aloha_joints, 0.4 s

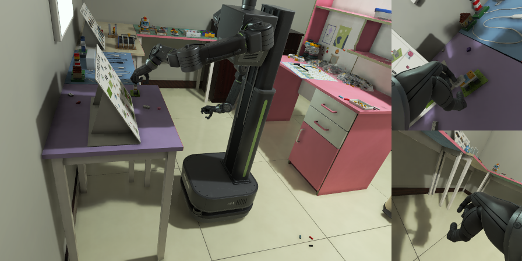R joints -40 0 3 51 45 50 16, 50 -319 500, 46 -11 -88, 43 -84 32, 16, tips 13 19 90, 14 59 92, 5 37 62, -8 34 55, -18 32 50. L joints 70 3 -97 82 34 -76 89, 522 -97 819, 0 0 -100, -100 3 0, 15, tips 14 -20 91, 14 -59 92, 6 -37 62, -8 -34 55, -18 -33 50. Torso joints 704. Base. Camera 674 1212 1361, -31 -80 -51, -95 28 13
[1.230, 0.054, -1.699, 1.439, 0.588, -1.325, 1.554, 0.19, 0.014, -0.020, 0.091, 0.014, -0.059, 0.092, 0.006, -0.037, 0.062, -0.008, -0.034, 0.055, -0.018, -0.033, 0.050, -0.705, 0.002, 0.058, 0.889, 0.791, 0.873, 0.287, 0.20, 0.013, 0.019, 0.090, 0.014, 0.059, 0.092, 0.005, 0.037, 0.062, -0.008, 0.034, 0.055, -0.018, 0.032, 0.050, 0.704, 0.000, 0.000, 0.000]

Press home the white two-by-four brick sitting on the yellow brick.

[1.222, 0.021, -1.697, 1.389, 0.587, -1.312, 1.544, 0.19, 0.014, -0.019, 0.091, 0.014, -0.059, 0.092, 0.006, -0.036, 0.061, -0.008, -0.034, 0.056, -0.018, -0.033, 0.050, -0.704, 0.002, 0.058, 0.888, 0.791, 0.873, 0.287, 0.21, 0.013, 0.018, 0.091, 0.014, 0.060, 0.092, 0.005, 0.037, 0.061, -0.008, 0.034, 0.055, -0.017, 0.032, 0.049, 0.704, 0.000, 0.000, 0.000]
